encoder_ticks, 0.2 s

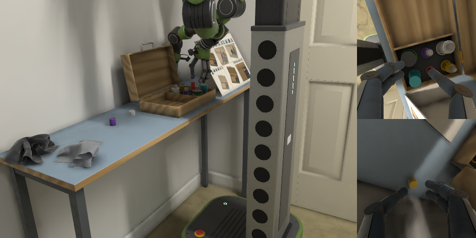R joints 5 8 66 -22 -52 -115, 526 -258 57, 0 24 -97, -56 81 20, 35, tips 0 -27 145, 12 26 146, -12 26 147. L joints -73 -4 86 -45 -66 -118, 280 -104 116, 15 15 -98, 93 -35 9, 48, tips 0 33 145, 12 -32 146, -12 -33 147. Torso joints 845. Base. Camera -477 1200 443, 53 -78 -33, -84 -54 -4
2103,2136,2799,1792,1457,735,35,0,-27,145,12,26,146,-12,26,147,1213,2005,3028,1531,1292,705,48,0,33,145,12,-32,146,-12,-33,147,845,0,0,2048

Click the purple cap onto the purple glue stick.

2103,2136,2800,1792,1457,735,35,0,-26,145,12,26,146,-12,25,146,1284,1946,3102,1557,1267,753,48,0,32,145,12,-32,146,-12,-32,147,845,0,0,2048
